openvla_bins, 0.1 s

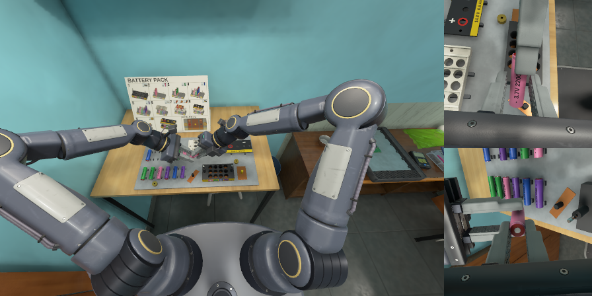R -104 27 689, -72 43 55, 70 40 60, 17. L -129 35 707, 71 39 59, 4 81 -59, 26. Base. Camera 742, 0 -59 -81

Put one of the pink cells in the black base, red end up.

128 128 128 128 128 128 0 128 128 128 128 128 128 64 128 128 128
